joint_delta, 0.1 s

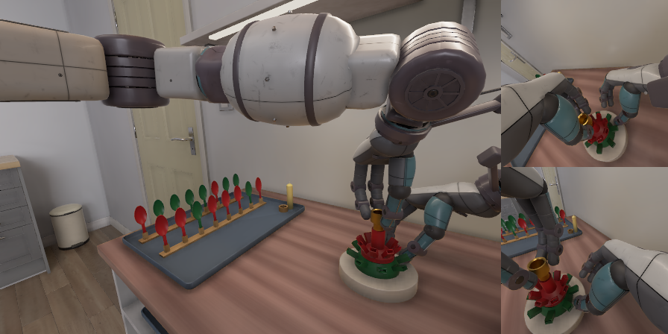R joints 86 22 -45 59 92 -77 -16, 857 -46 43, -44 38 -82, 66 75 -1, 40, tips 22 28 154, 34 88 154, 9 89 154. L joints 120 17 -97 91 59 -103 120, 792 -27 130, 0 0 -100, -68 -73 0, 23, tips 22 -36 153, 34 -79 154, 9 -78 154. Torso joints 415. Base. Camera 348 -146 323, 70 68 -23, 68 -73 -7

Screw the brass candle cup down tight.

R492499502498501508489503t492497499i500500500m500500500 L500499500496500501497482t502481494i499506498m500505497 B500500500
